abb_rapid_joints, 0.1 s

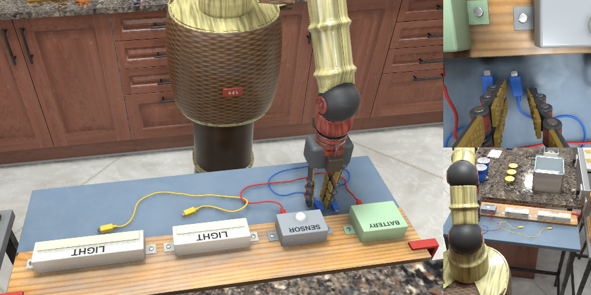R joints -14 36 39 76 0 29 13, 613 142 21, 0 0 -100, 1 -100 0, 28. Torso joints 372. Base. Camera 1277 -179 777, -75 10 -65, 14 99 0
MoveAbsJ [-13.6,35.9,38.7,76.5,0.1,28.8,12.7], vmax, fine, tool0;
g_MoveTo 27.6;
Set_torso [371.8];
Set_base [0.0,0.0,0.0];

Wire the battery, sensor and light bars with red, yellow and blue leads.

MoveAbsJ [-13.5,34.7,38.5,77.2,0.1,29.3,12.6], vmax, fine, tool0;
